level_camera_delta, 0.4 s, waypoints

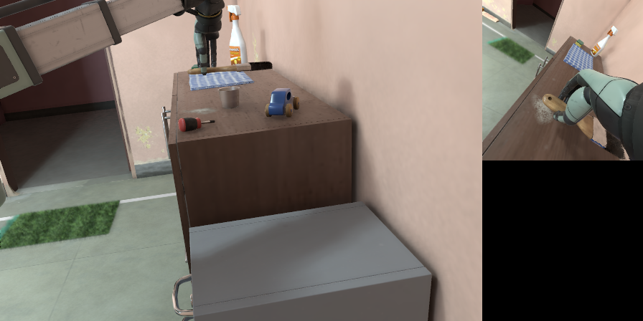R -113 147 1084, -8 100 -1, -14 0 99, 23, tips 16 25 124, 21 64 125, 5 62 125, -12 60 121. Camera 1067, -3 36 93, 100 9 0

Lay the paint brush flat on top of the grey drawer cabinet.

R535500362500510499485t502531488i499482494m500491496r500496499
